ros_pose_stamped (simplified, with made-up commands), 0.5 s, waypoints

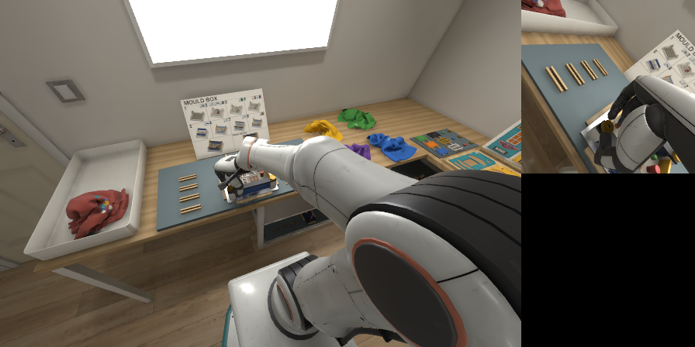R 483 91 85, 0 -1 -100, 91 42 -1, 16, tips 24 40 154, 24 93 157, 8 62 105, -14 57 94, -30 55 85. Base. Camera 15 130 669, 64 -23 -73, -34 -94 0
pose: {position: {x: 0.4832, y: 0.0912, z: 0.0845}, orientation: {x: 0.537, y: 0.844, z: -0.005, w: 0.002}}
gripper: {position: 0.0156}
thumb: {thumb_x: 0.0243, thumb_y: 0.0405, thumb_z: 0.1545}
index: {index_x: 0.0242, index_y: 0.0928, index_z: 0.1570}
middle: {middle_x: 0.0084, middle_y: 0.0619, middle_z: 0.1051}
ring: {ring_x: -0.0140, ring_y: 0.0572, ring_z: 0.0940}
little: {little_x: -0.0301, little_y: 0.0552, little_z: 0.0849}
base: {forward: 0.0000, left: 0.0000, turn_left: 0.000}

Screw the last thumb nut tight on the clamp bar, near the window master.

pose: {position: {x: 0.4844, y: 0.0921, z: 0.0845}, orientation: {x: 0.313, y: 0.950, z: -0.004, w: 0.001}}
gripper: {position: 0.0153}
thumb: {thumb_x: 0.0242, thumb_y: 0.0406, thumb_z: 0.1545}
index: {index_x: 0.0241, index_y: 0.0923, index_z: 0.1569}
middle: {middle_x: 0.0083, middle_y: 0.0623, middle_z: 0.1054}
ring: {ring_x: -0.0141, ring_y: 0.0574, ring_z: 0.0931}
little: {little_x: -0.0297, little_y: 0.0551, little_z: 0.0850}
base: {forward: -0.0001, left: 0.0000, turn_left: 0.000}
